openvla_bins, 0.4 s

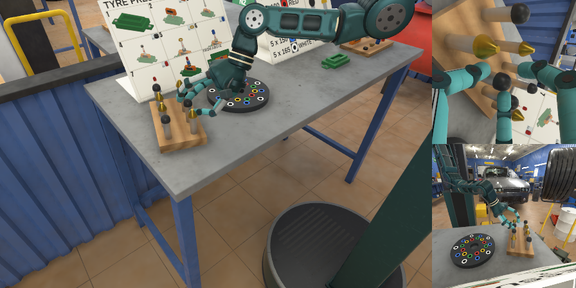R -69 -108 692, -80 44 40, -48 -88 0, 37, tips 0 -27 153, 23 13 153, -23 13 153. Base. Camera 464, -1 -75 -66

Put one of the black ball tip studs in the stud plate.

128 128 128 128 128 128 36 128 134 128 123 125 128 133 125 128 128 128 128
